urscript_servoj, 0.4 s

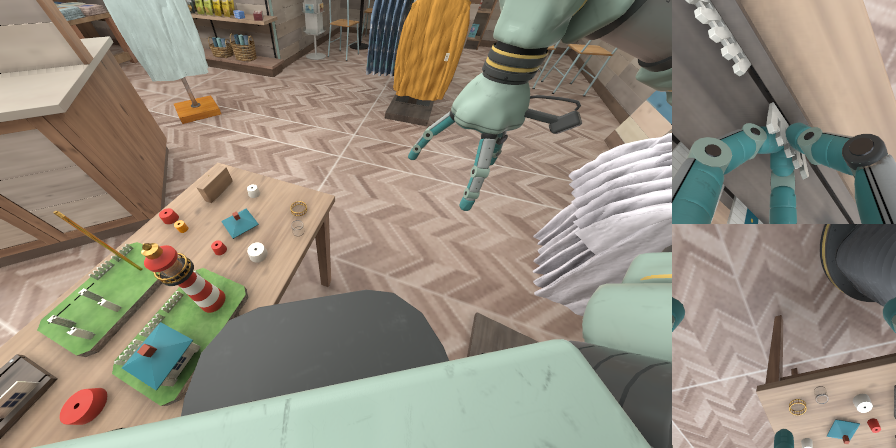R joints 114 57 -84 118 -117 136 91, 383 -279 1082, 0 0 -100, -23 97 0, 142, tips 0 -82 147, 71 41 147, -71 41 147. L joints 112 112 -120 65 -121 93 -14, 113 778 782, 0 0 -100, 52 86 0, 0, tips 0 10 146, 5 -4 145, -5 -4 146. Torso joints 311. Base. Camera 97 -10 1339, 61 -10 -79, -17 -99 0
servoj([1.9829, 0.9952, -1.4582, 2.0535, -2.0367, 2.3694, 1.5815]) # right
rq_move(0) # right
set_thumb([0.000, -0.082, 0.147]) # right
set_index([0.071, 0.041, 0.147]) # right
set_middle([-0.071, 0.041, 0.147]) # right
servoj([1.9526, 1.9597, -2.0884, 1.1354, -2.1197, 1.6299, -0.2422]) # left
rq_move(255) # left
set_thumb([0.000, 0.010, 0.146]) # left
set_index([0.005, -0.004, 0.145]) # left
set_middle([-0.005, -0.004, 0.146]) # left
set_torso([0.311])
set_base([0.000, 0.000, 0.0000])

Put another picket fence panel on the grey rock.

servoj([1.9822, 0.9944, -1.4586, 2.0526, -2.0371, 2.3689, 1.5815]) # right
servoj([1.9331, 1.8994, -2.0184, 1.3142, -2.1768, 1.7291, -0.0583]) # left
rq_move(222) # left
set_thumb([0.000, -0.011, 0.134]) # left
set_index([-0.017, 0.010, 0.126]) # left
set_middle([0.018, 0.010, 0.126]) # left
set_base([0.000, 0.000, -0.0003])
